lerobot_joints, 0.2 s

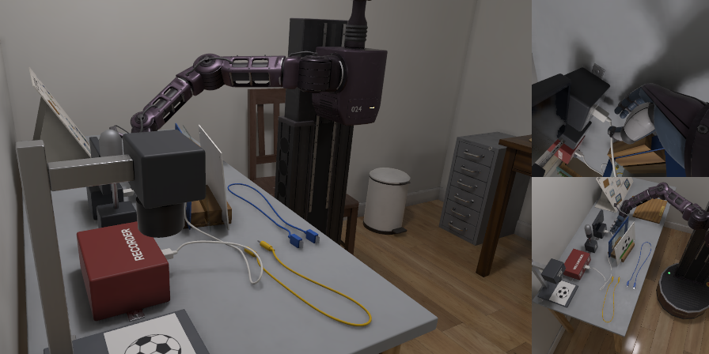R joints 88 132 -126 68 -7 40 -103, 88 -693 49, 96 -27 -5, -7 -6 -100, 23, tips 12 21 104, 17 57 105, 4 57 105, -11 57 102, -23 59 92. Torso joints 594. Base. Camera 1104 -910 445, -81 47 -35, 49 87 4
{"j1.pos": 88.4, "j2.pos": 132.3, "j3.pos": -125.8, "j4.pos": 68.0, "j5.pos": -7.0, "j6.pos": 40.2, "j7.pos": -103.4, "grip.pos": 28, "thumb_x.pos": 12.3, "thumb_y.pos": 21.5, "thumb_z.pos": 104.2, "index_x.pos": 17.4, "index_y.pos": 56.6, "index_z.pos": 105.1, "middle_x.pos": 3.7, "middle_y.pos": 56.8, "middle_z.pos": 105.0, "ring_x.pos": -10.5, "ring_y.pos": 56.9, "ring_z.pos": 101.9, "little_x.pos": -23.0, "little_y.pos": 58.9, "little_z.pos": 92.0, "t1.pos": 594.1, "forward.pos": 0.0, "left.pos": 0.0, "turn_left.pos": 0.0}

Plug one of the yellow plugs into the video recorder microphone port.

{"j1.pos": 87.6, "j2.pos": 132.5, "j3.pos": -125.1, "j4.pos": 68.5, "j5.pos": -6.9, "j6.pos": 40.3, "j7.pos": -103.1, "grip.pos": 27, "thumb_x.pos": 12.3, "thumb_y.pos": 22.4, "thumb_z.pos": 104.2, "index_x.pos": 17.4, "index_y.pos": 56.5, "index_z.pos": 105.1, "middle_x.pos": 3.6, "middle_y.pos": 56.5, "middle_z.pos": 104.9, "ring_x.pos": -10.5, "ring_y.pos": 56.1, "ring_z.pos": 102.0, "little_x.pos": -22.7, "little_y.pos": 58.7, "little_z.pos": 91.3, "t1.pos": 594.2, "forward.pos": 0.1, "left.pos": -0.1, "turn_left.pos": 0.0}
